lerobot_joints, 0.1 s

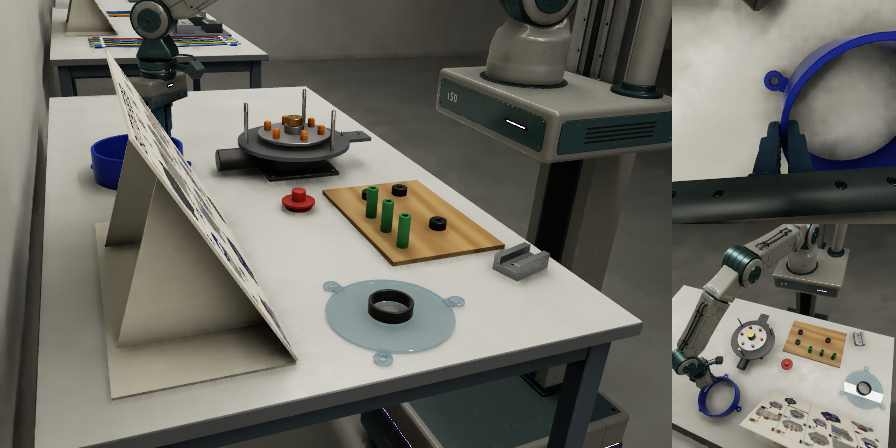R joints 14 72 -11 51 12 58 21, 713 -222 49, 0 -1 -100, 71 70 0, 6. Torso joints 612. Base. Camera 897 981 431, -38 -82 -42, -92 40 4
{"j1.pos": 14.0, "j2.pos": 72.0, "j3.pos": -11.4, "j4.pos": 50.5, "j5.pos": 12.5, "j6.pos": 58.2, "j7.pos": 21.5, "grip.pos": 6, "t1.pos": 611.7, "forward.pos": 0.0, "left.pos": 0.0, "turn_left.pos": 0.0}

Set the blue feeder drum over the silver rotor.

{"j1.pos": 13.8, "j2.pos": 71.2, "j3.pos": -11.5, "j4.pos": 51.4, "j5.pos": 12.5, "j6.pos": 58.3, "j7.pos": 21.7, "grip.pos": 0, "t1.pos": 611.9, "forward.pos": 0.0, "left.pos": 0.0, "turn_left.pos": 0.0}
